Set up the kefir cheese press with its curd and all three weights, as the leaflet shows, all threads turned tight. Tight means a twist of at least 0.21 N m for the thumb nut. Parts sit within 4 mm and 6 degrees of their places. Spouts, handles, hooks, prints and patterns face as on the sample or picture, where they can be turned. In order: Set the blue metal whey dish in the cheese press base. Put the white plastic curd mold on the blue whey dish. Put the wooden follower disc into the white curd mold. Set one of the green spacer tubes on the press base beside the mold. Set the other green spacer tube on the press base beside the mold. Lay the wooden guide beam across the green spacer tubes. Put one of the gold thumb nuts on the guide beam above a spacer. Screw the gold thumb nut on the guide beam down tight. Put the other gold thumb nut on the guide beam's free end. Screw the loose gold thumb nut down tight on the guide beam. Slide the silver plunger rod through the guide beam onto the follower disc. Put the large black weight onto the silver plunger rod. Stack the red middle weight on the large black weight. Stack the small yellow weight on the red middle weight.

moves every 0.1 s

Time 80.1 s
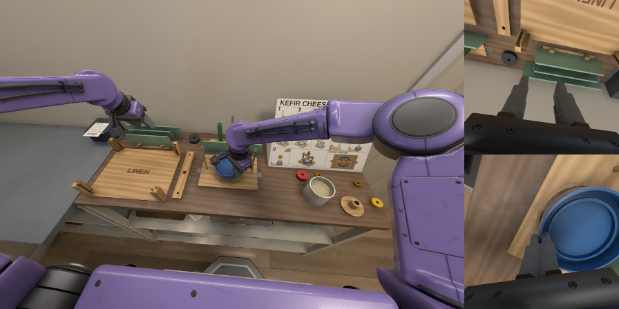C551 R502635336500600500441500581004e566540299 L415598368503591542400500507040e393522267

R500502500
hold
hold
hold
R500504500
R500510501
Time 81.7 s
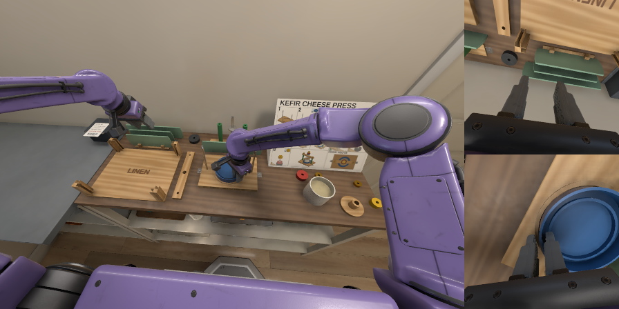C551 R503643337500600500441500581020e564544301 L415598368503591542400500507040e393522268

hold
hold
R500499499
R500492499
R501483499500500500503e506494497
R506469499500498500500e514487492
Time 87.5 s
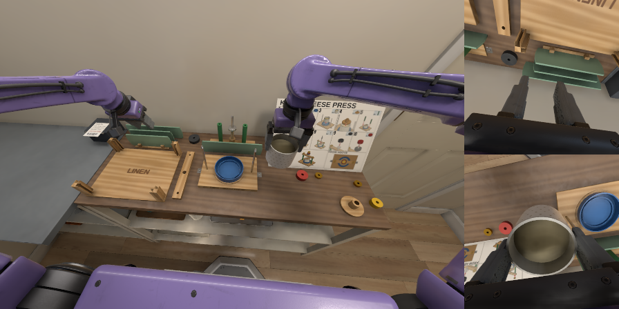C551 R534593336501600500400501507089e597530278 L415598368503591542400500507040e393522267

R442480517e452491525
R442484518e449494523
R442491519e448499523
R441502518
R445516517
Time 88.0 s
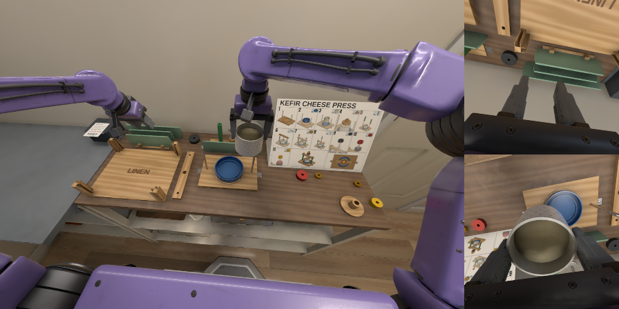C551 R508590344501600500400501506089e574528289 L415599368503591542400500507040e393522267

R452531515
R464544512e469524520
R476553509
R486555506
R494552503
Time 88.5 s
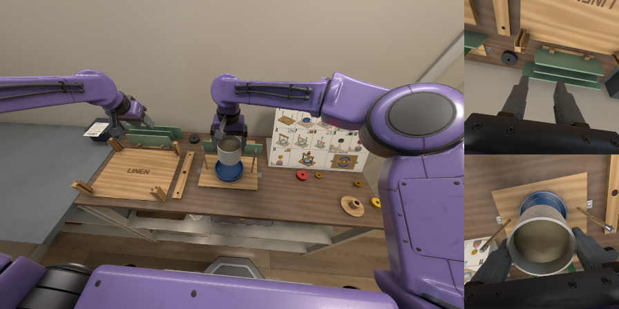C551 R494610348500600500400500506089e559538297 L415598368503591542400500507040e393522267

R498542501e498518510
R500530500
R501519500
R502510500
R501505500
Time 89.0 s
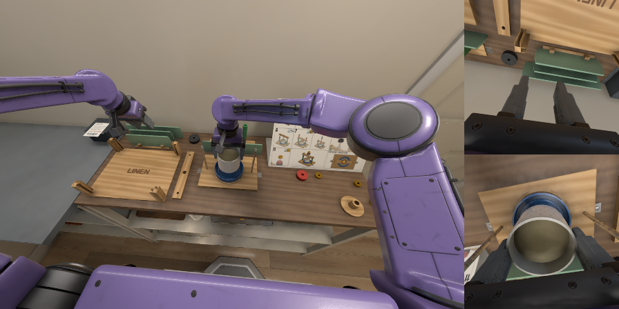C551 R493622349500600500400500507089e558543300 L415598368503591542400500507040e393522267

R501501500
hold
hold
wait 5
R500504499
R500510500
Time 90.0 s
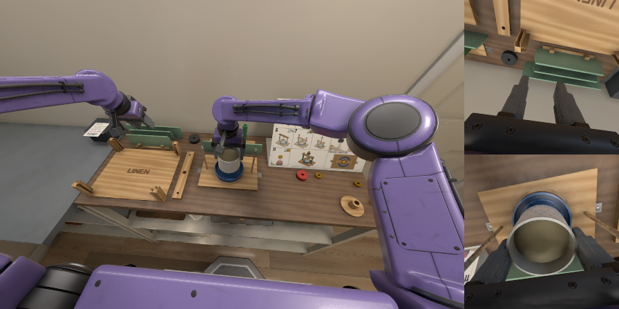C551 R494623349500600500400500507089e558544300 L415598368503591542400500507040e393522267

R500516500
R500517500
R500516500
R500514499
R500511499
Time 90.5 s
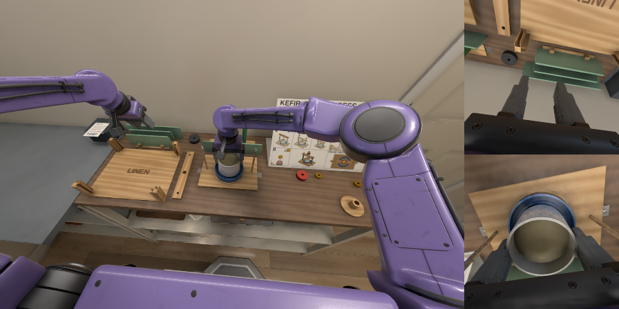C551 R493630349500600500400500507089e557547302 L415598368503591542400500507040e393522267

R500509500
hold
hold
hold
R500499499
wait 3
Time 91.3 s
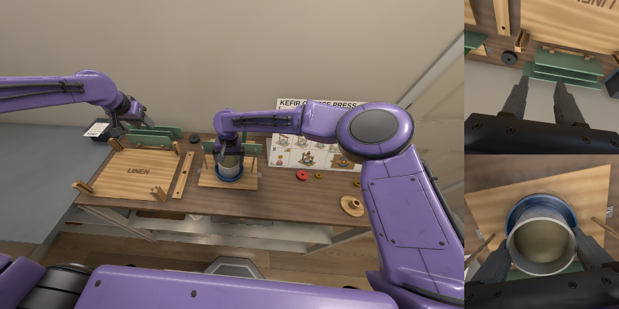C551 R493633349500600500400500507089e557548302 L415598368503591542400500507040e393522267

R501500500500500500510
hold
hold
R500500499
R500496499e503500500
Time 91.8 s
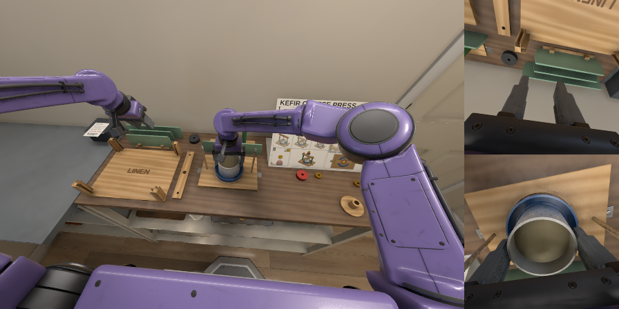C551 R494633349500600500400500507094e557548302 L415598368503591542400500507040e393522268

R500488500e503497499
R500474500e504490496
R501457500e505482492
R504444498e507476489
R508439497e510473486
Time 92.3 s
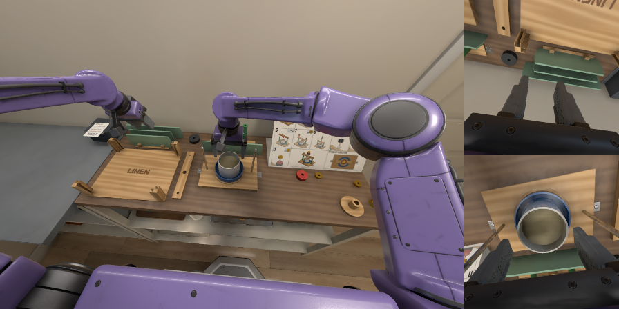C551 R494617349500600500400500507094e559542300 L415599368503591542400500507040e393522268

R518442494500500500495e518473484
R531451490e529474482
R545468485499500500495e541479481
R554489482e550487480
R559506480499500500495e554495480
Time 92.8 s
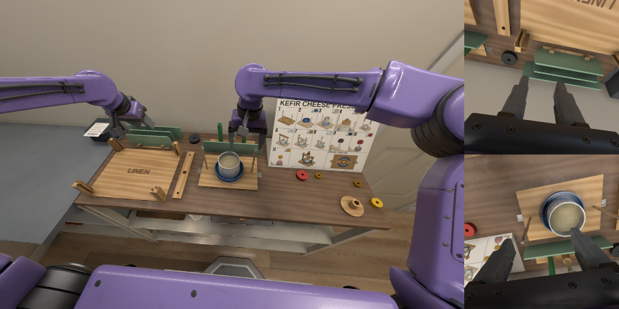C551 R511601343499600501400499507080e573532292 L415599368503591542400500507040e393522268

R561515480e554501479
R560518480499500499496e553505478
R560519480e551508476
R560519479499500499496e550511473
R560519479e549514470
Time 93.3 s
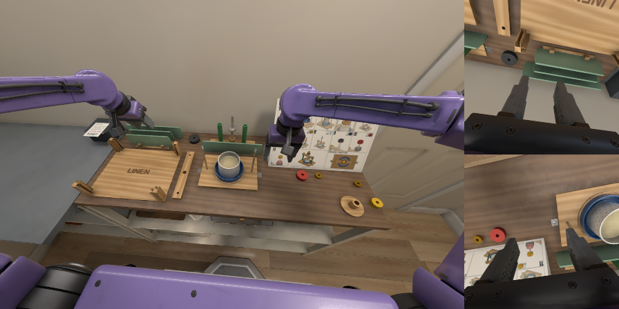C551 R538608335500600500400500507072e598534282 L415598368503591542400500507040e393522268

R560519479500500500495e547518467
R561519480e544521465
R561519480499500500496e542525462
R560519479499500499500e539529461
R560519479499500499496e536533459
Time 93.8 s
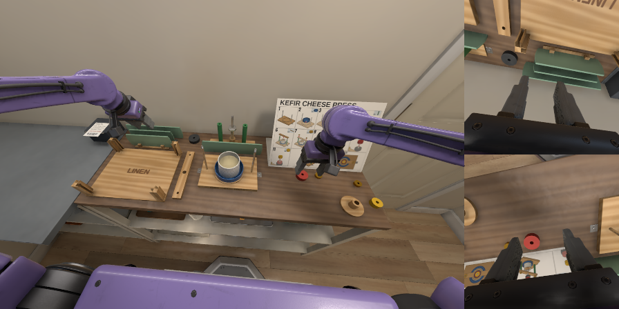C551 R565616326499600501400499507059e618544265 L415598368503591542400500507040e392522267

R560519479e533537456
R560519479499500499495e529543455
R560519479
R560519480500500499496
R560520480
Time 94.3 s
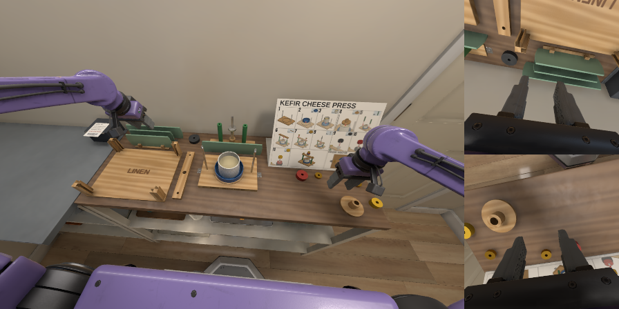C551 R592624317499600501400499507050e631564245 L414599368503591542400500507040e392522268

R558521480499500499496
R557523480
R547524484499500499500
R531523489
R516518494
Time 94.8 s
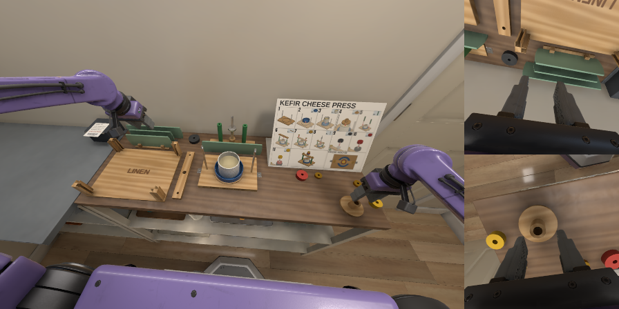C551 R612633311499600501400499507046e631587229 L414598368503591542400500507040e392522268

R506510497
R502504499
hold
hold
hold
R500507500
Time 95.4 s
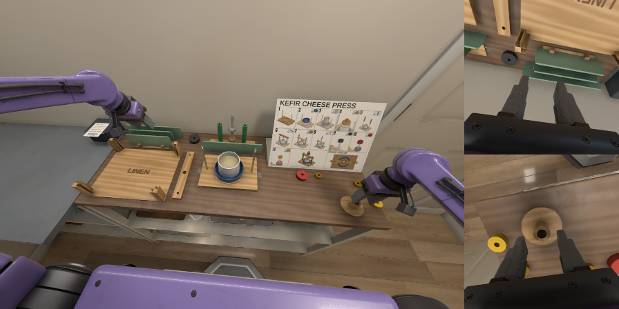C551 R614635310500600500400500507046e631588228 L415599368503591542400500507040e392522268

R501514501
R501524501
R501529500
R500527500
R500519500
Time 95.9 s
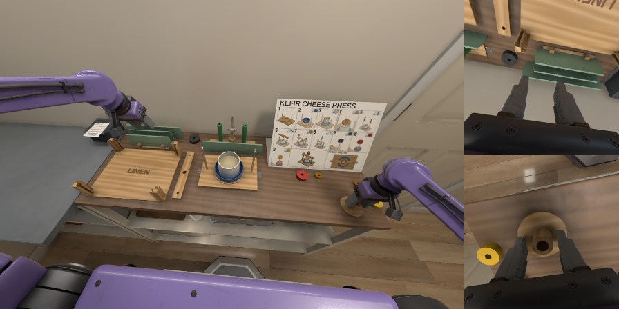C551 R614646311500600500400500507046e631588228 L414599368503591542400500507040e392522268

R500510500
hold
hold
hold
R500499500500500500474
hold
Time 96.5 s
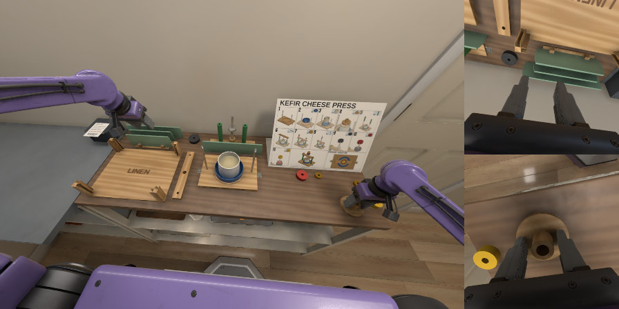C551 R614648311500600500400500507038e631589228 L415599368503591542400500507040e392522268

hold
hold
R500496500
R500488500
R494476502
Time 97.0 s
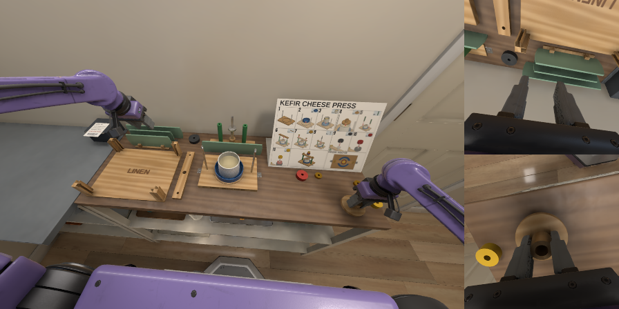C551 R614646311500600500400500507029e631588228 L414599368503591542400500507040e392522268

R483463505
R470457510
R458459514
R450464516
R446469517
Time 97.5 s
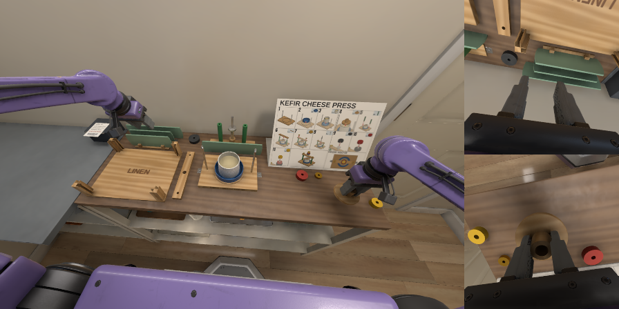C551 R598628316501600500400501507029e632574237 L415599368503591542400500507040e393522268

R445472518
R443474518
R442476519
R441477519
R442477520
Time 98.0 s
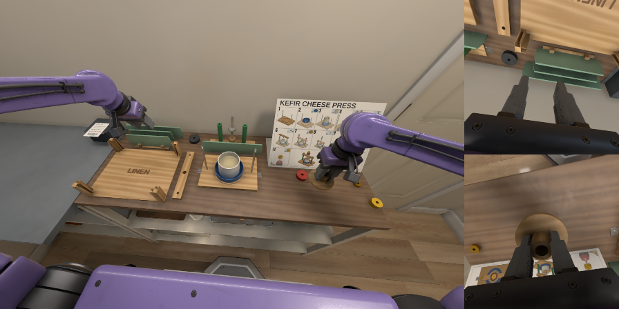C551 R575617323501600499400501507029e624549257 L415599368503591542400500507040e393522268

R441478519e465465539
R442477519e463470537
R441478519e460474535
R442477520e458477533
R441478520e456480530
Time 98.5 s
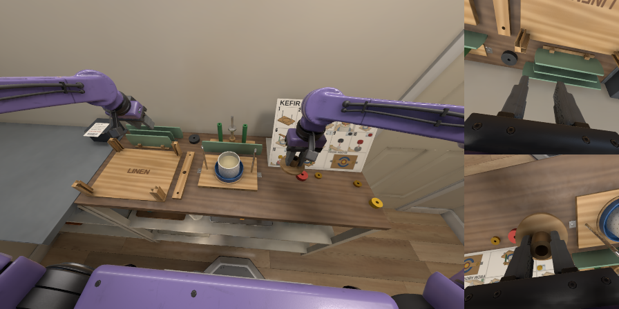C551 R549607331501600499400501507029e606534273 L415599368503591542400500507040e393522268

R441477520e454483528
R441478520e452486526
R441479520e451490524
R441481520e449494523
R440486520e448499522
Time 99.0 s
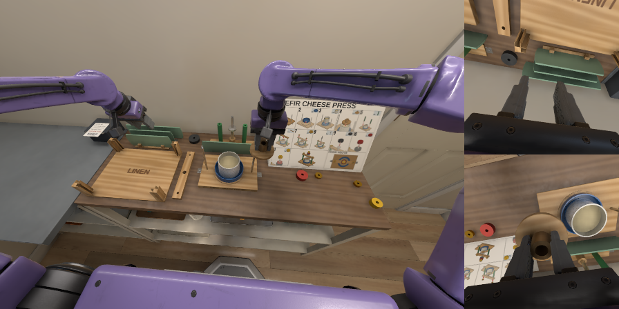C551 R519597340501600499400501506029e584528285 L415599368503591542400500507040e393522268

R439493521e446504522
R442506520e447511522
R447521519e451518521
R459534515e462522519
R473542510e476522516
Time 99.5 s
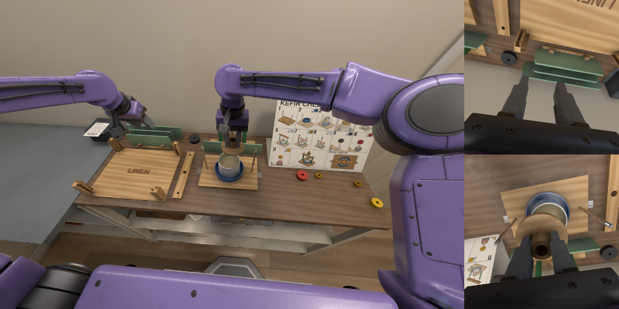C551 R496604348501600499400501506029e561533295 L415599368503591542400500507040e393522267

R487540506e489519512
R496531503
R500520502
R501511501
R500506500
